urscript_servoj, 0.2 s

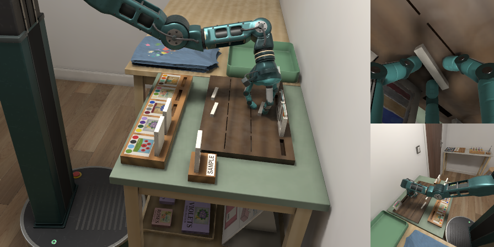R joints 3 55 46 -40 -88 -104, 670 -104 35, 7 -2 -100, -16 99 -4, 33, tips 0 -25 153, 22 12 152, -22 12 153. Torso joints 577. Base. Camera 376 -1119 649, 4 83 -56, 100 -2 3
servoj([0.0511, 0.9640, 0.8040, -0.7006, -1.5320, -1.8159])
rq_move(197)
set_thumb([0.000, -0.025, 0.153])
set_index([0.022, 0.012, 0.152])
set_middle([-0.022, 0.012, 0.153])
set_torso([0.577])
set_base([0.000, 0.000, 0.0000])

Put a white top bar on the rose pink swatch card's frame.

servoj([0.0596, 1.0534, 0.6147, -0.6698, -1.5227, -1.8128])
rq_move(196)
set_middle([-0.022, 0.013, 0.153])
set_base([0.000, 0.000, 0.0004])
